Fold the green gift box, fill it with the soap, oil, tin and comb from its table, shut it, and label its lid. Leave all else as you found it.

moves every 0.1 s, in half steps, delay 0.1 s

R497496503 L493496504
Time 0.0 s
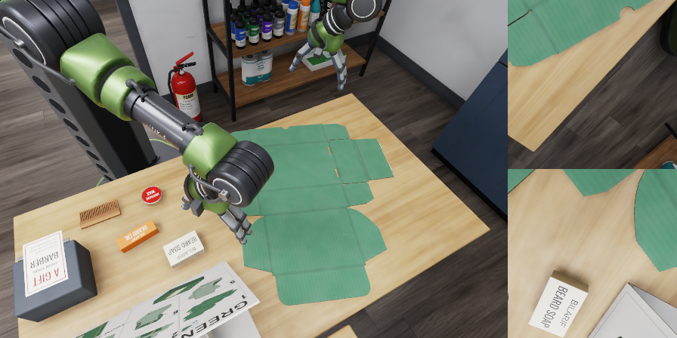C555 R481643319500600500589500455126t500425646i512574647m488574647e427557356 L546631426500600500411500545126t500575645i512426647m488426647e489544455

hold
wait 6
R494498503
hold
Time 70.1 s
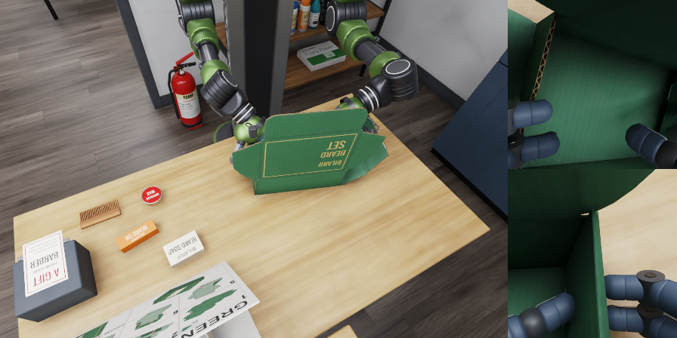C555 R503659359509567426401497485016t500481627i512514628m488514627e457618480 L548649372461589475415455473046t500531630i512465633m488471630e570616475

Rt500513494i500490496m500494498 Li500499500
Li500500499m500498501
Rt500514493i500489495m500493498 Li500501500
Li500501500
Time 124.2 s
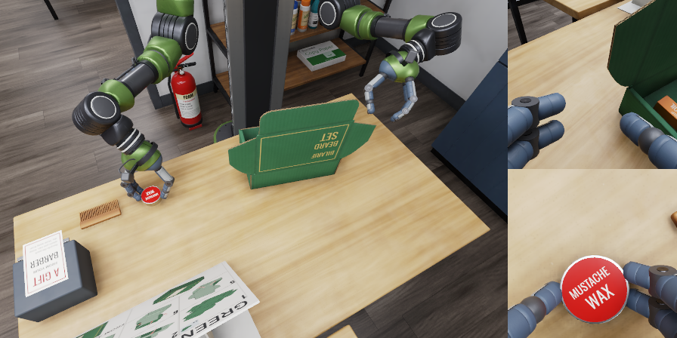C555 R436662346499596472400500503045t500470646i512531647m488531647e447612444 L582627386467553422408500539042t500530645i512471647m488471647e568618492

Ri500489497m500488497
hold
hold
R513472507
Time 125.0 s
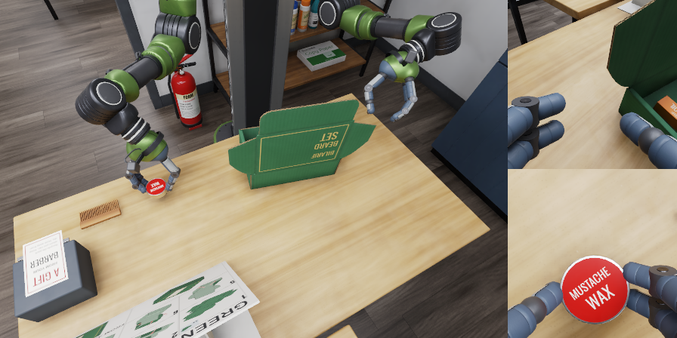C555 R443654349499596472400500502044t500470645i512531646m488531647e449613447 L582627386467553422408500539042t500530645i512471647m488471647e568618492

R628442558501488499500
R631446558500486500500
R633450557500486500500
R636458554500488500500
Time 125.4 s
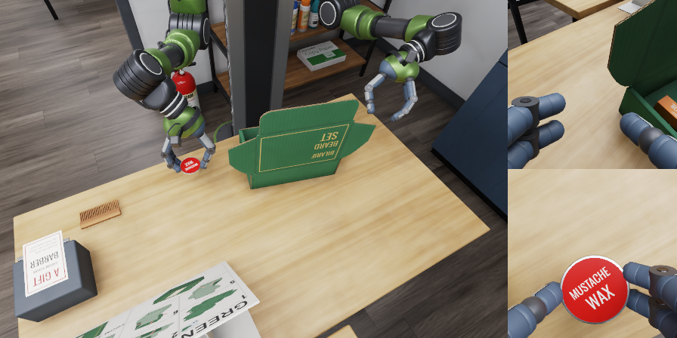C555 R466644359501596472400500494044t500470645i512531646m488531647e455615455 L582627386467553422408500539042t500530645i512471647m488471647e568618492

R638466551500488497500
R641476549500488497500
R643484547500488497500
R644494546501490499500
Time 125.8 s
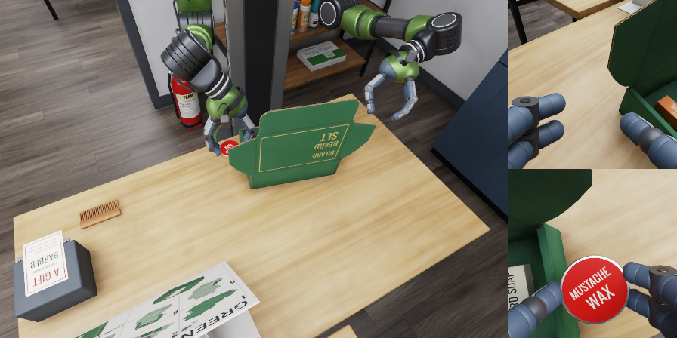C555 R490639367503596473401500487044t500470645i512531646m488531647e460616460 L582627386467553422408500539042t500530645i512471647m488471647e568618492

R646502544500492500500
R646508542500492500500
R646510539499492499500
R633510534500492497500
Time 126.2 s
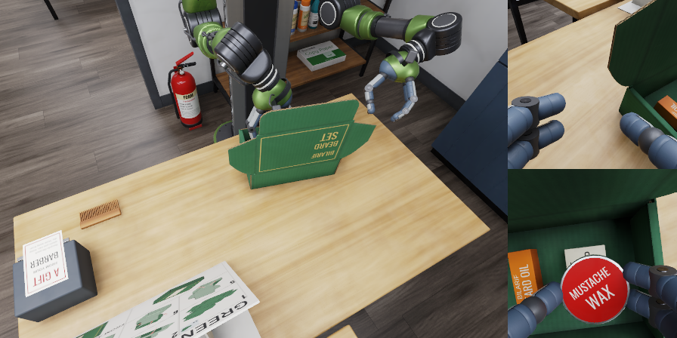C555 R516639375504596473402499482044t500470645i512531646m488531647e464616461 L582627386467553422408500539042t500530645i512471647m488471647e568618492

R612510530500492497500
R571506520
R534502511
hold
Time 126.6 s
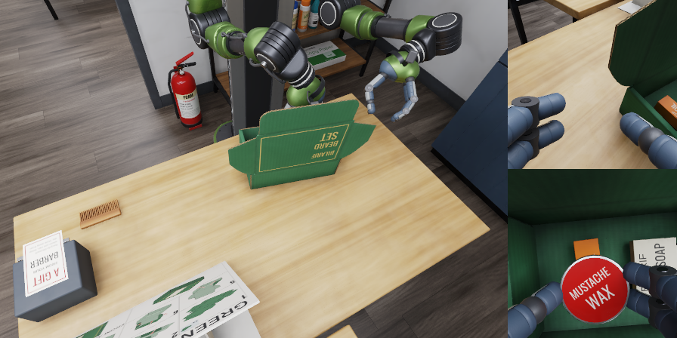C555 R534641379506596473402500478044t500470645i512531646m488531647e469616459 L582627386467553422408500539042t500530645i512471647m488471647e568618492

hold
hold
hold
hold
R499528501
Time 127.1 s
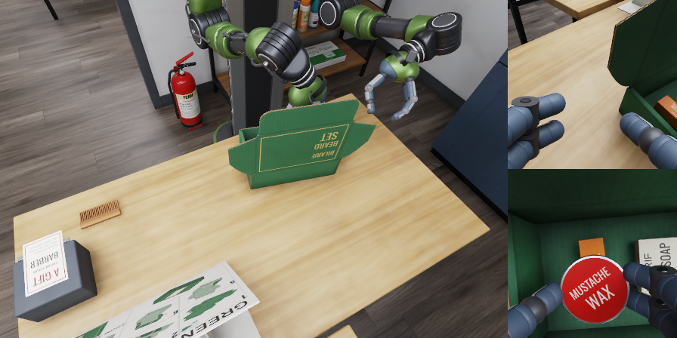C555 R534641379506596473402500478044t500470645i512531646m488531647e469616459 L582627386467553422408500539042t500530645i512471647m488471647e568618492

R499554501
R499568501
R499560501
R497548503
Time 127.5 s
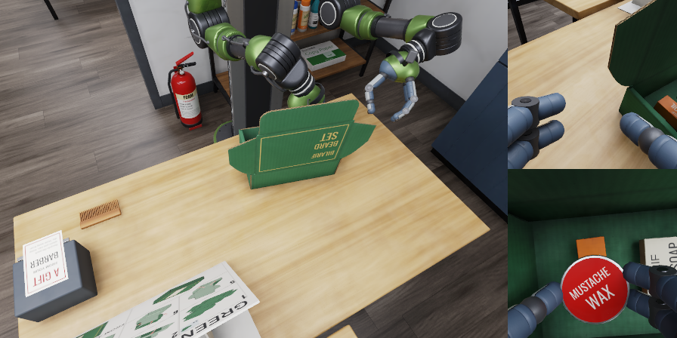C555 R534648379506596473402500478044t500470645i512531646m488531647e468616461 L582627386467553422408500539042t500530645i512471647m488471647e568618492

R497536503
R499522501
hold
hold
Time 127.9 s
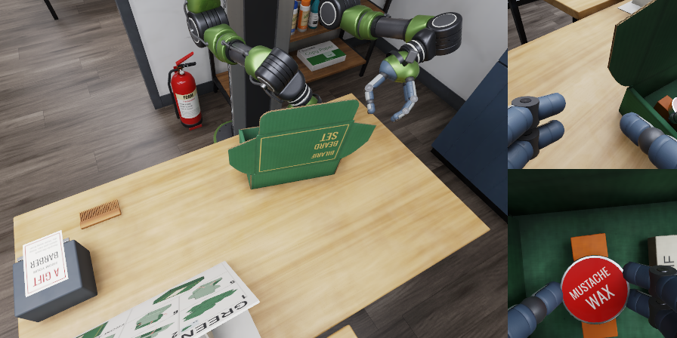C555 R534656379506596473403500478044t500470645i512531646m488531646e467616462 L582627386467553422408500539042t500530645i512471647m488471647e568618492

hold
R497486503t500507498i500495499m500494499
R499468504t500500501i500499500m500500501
R497438508t500499500i500502500m500502500
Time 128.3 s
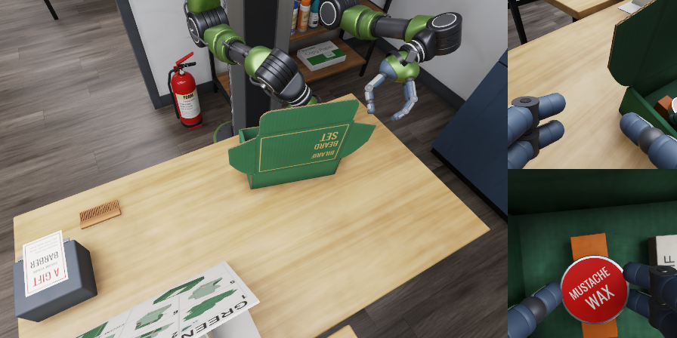C555 R534655379506596473403500478045t500470645i512531646m488531646e467616462 L582627386467553422408500539042t500530645i512471647m488471647e568618492

R497420511t500497500i500503500m500503500
R497434511t500497499i500504500m500504499
Rt500491500i500508500m500507500
Rt500490500i500508500m500508500
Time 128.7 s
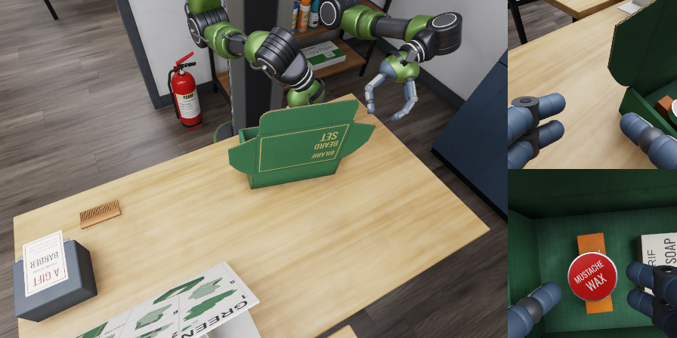C555 R534644381506596473402500478051t500466645i512534646m488535647e468616461 L582627386467553422408500539042t500530645i512471647m488471647e568618492

hold
hold
hold
Rt500497501i500503501m500502501
Rt500490502i500510502m500510502
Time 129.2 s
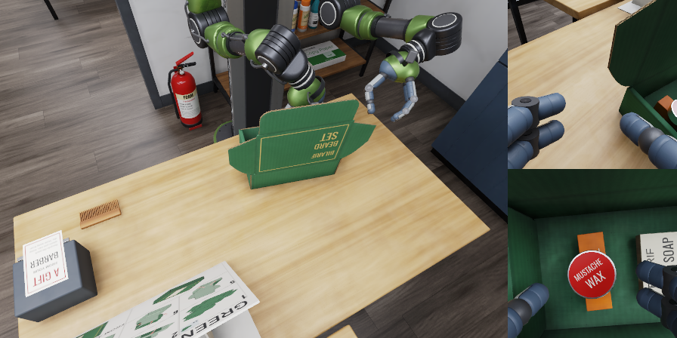C555 R534643381506596473402500478067t500457645i512541646m488542647e468616461 L582627386467553422408500539042t500530645i512471647m488471647e568618492

Rt500480502i500521502m500518502
Rt500474501i500524501m500527500
Rt500477498i500523498m500520498
Rt500485498i500515498m500516498
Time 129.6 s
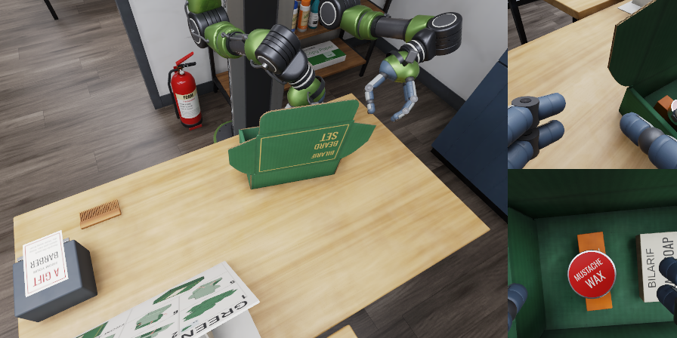C555 R534643381506596473402500478111t500435648i512563649m488563649e468616461 L582627386467553422408500539042t500530645i512471647m488471647e568618492

Ri500508498m500508498
hold
hold
R465494490501510499500t500509500i500492500m500492500
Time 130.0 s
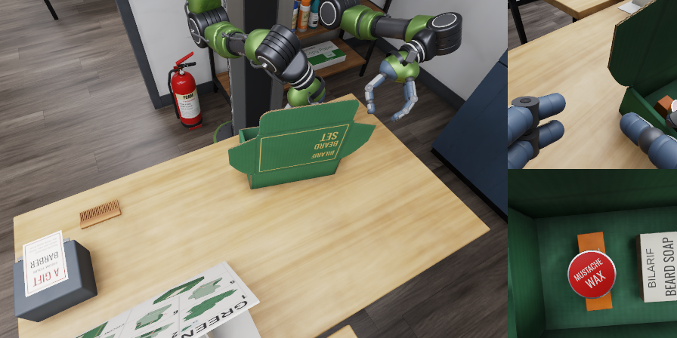C555 R534643381506596473402500478126t500425646i512574647m488574647e468616461 L582627386467553422408500539042t500530645i512471647m488471647e568618492

R429490480503522497500t500512500i500488500m500488500
R391484470507532496500i500489500m500488500
R373482466509538494500t500510499i500490499m500489499
R362482463509542494500t500510500i500489500m500489500
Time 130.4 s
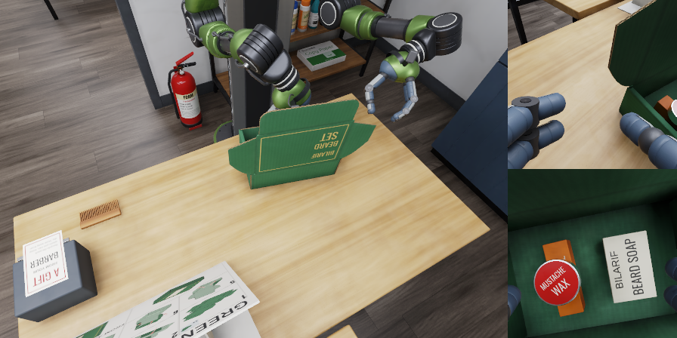C555 R522642377505597475400503491109t500436646i512562647m488562647e465616462 L582627386467553422408500539042t500530645i512471647m488471647e568618492

R359482460509542494500t500511500i500489500m500490500
R359482460509542494500t500504500i500495500m500495500
R357486458507542496500t500503500i500496500m500496500
R359490457508544497500t500500499i500499500m500499500
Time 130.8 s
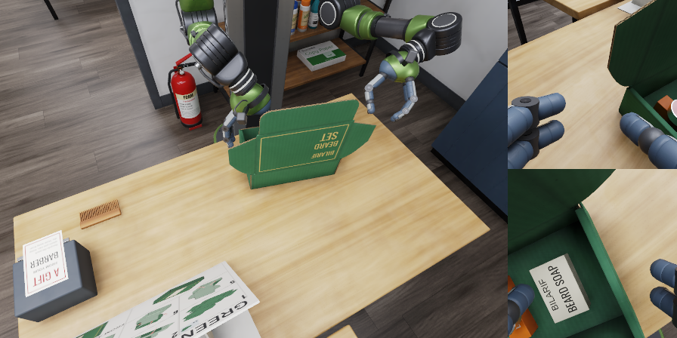C555 R497639370503598480402507516089t500446646i512552647m488552647e461617463 L582627386467553422408500539042t500530645i512471647m488471647e568618492

R359496454508544497500t500505500i500496500m500496500
R360502453508544497500t500500499i500499500m500499500
R362508451507544499500t500506500i500495500m500494500
R362512449507542499500t500501500i500501500m500501500
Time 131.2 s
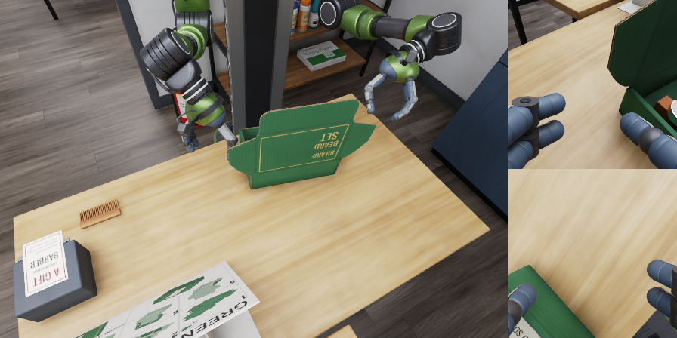C555 R472639362501599484409508542085t500448645i512549647m488549647e458616459 L582627386467553422408500539042t500530645i512471647m488471647e568618492

R363518447507542499500i500501500m500501500
R364522446507542499500
R369528444508542500500t500499500
R370532443507542501500
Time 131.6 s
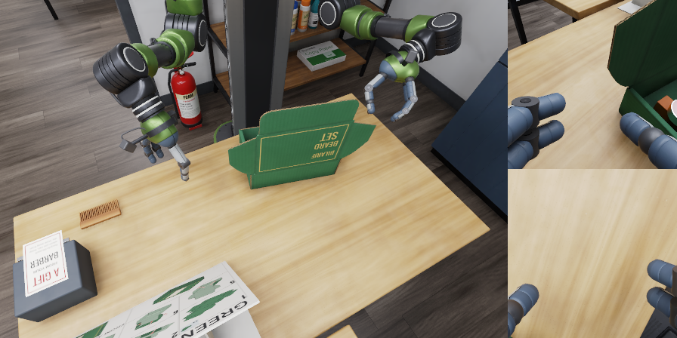C555 R449642352500599489423507564083t500450646i512550647m488550647e453614451 L582627386467553422408500539042t500530645i512471647m488471647e568618492

R370534443507542501500
R370536443507542501500
R373536443507540501500
R384532449506536500500
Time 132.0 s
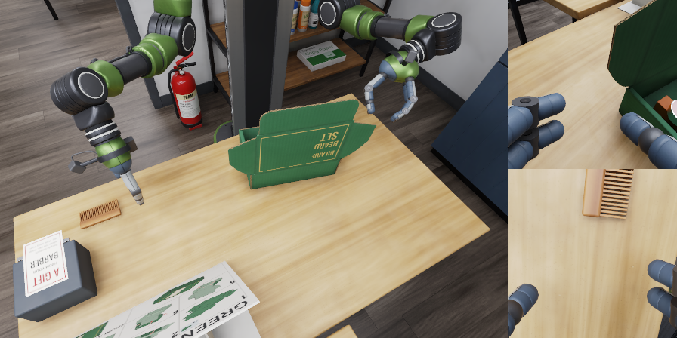C555 R426648342498600495442503581084t500449646i512550647m488550647e446610441 L582627386467553422408500539042t500530645i512471647m488471647e568618492

R403528456504532501500
R436516473
R470506487500510503500
hold
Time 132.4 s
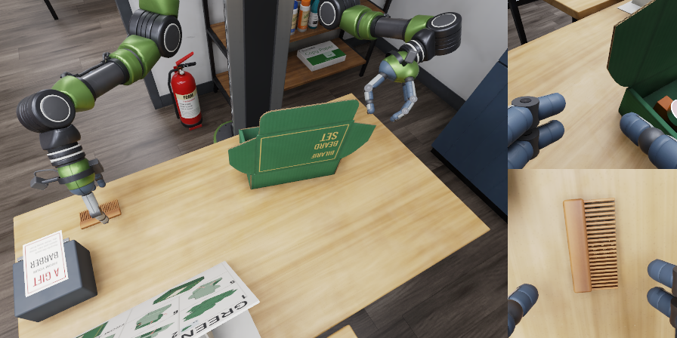C555 R410653335497600499456500590084t500449646i512550647m488550647e438604431 L582627386467553422408500539042t500530645i512471647m488471647e568618492

R501498501
hold
hold
hold
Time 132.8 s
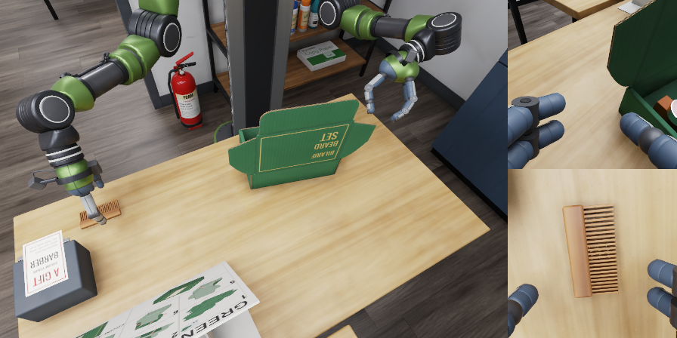C555 R410653335496600498457500590084t500449646i512550647m488550647e438604431 L582627386467553422408500539042t500530645i512471647m488471647e568618492

hold
R504498501
hold
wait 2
R500510503t500504500i500496500m500496500
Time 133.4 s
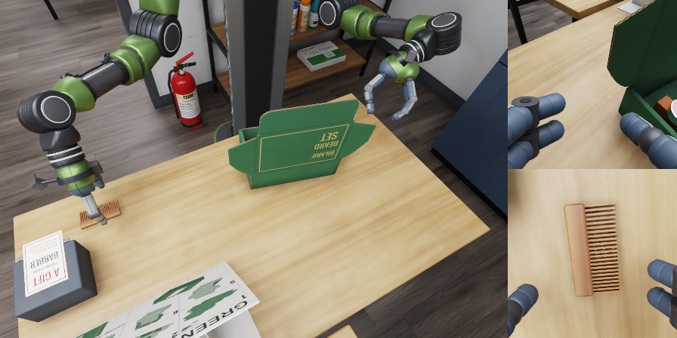C555 R410653335496600498457500590084t500449646i512550647m488550647e438604431 L582627386467553422408500539042t500530645i512471647m488471647e568618492

R500522503t500512492i500488492m500488492
R499530504503500500500t500512491m500488491
R500532503t500510491i500491492m500491492
R500532503t500508498i500495499m500495499
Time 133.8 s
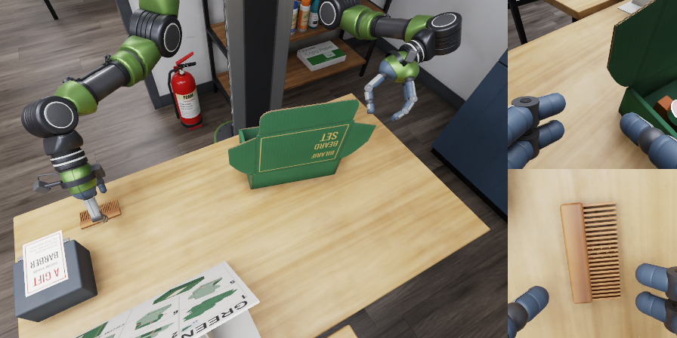C555 R410657335496600499457499590061t500460639i512538640m488538640e438604431 L582627386467553422408500539042t500530645i512471647m488471647e568618492

R500530503t500502496i500498496m500498496
R500528503t500506499i500496499m500495499
R500524503501500501500t500514495i500489497m500489497
R500520503t500500499i500500499m500500499
